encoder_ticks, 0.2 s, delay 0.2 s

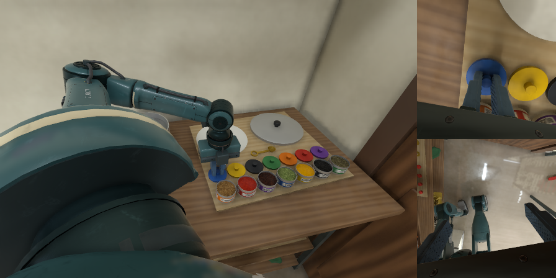R joints 103 62 -76 124 111 -107 66, 338 -239 251, 0 0 -100, 1 -100 0, 110. L joints 60 87 -77 126 78 -77 108, 318 367 27, 0 0 -100, 93 -38 0, 14. Torso joints 346. Base. Head 55 40. Camera 77 70 483, 43 63 -65, 82 -57 0
3225,2748,1182,3465,3306,827,2804,110,2731,3041,1167,3479,2940,1172,3272,14,346,0,0,2048,2678,2507

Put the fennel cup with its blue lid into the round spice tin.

3225,2749,1183,3465,3306,827,2804,110,2744,3050,1183,3487,2961,1149,3266,0,346,0,0,2048,2678,2507
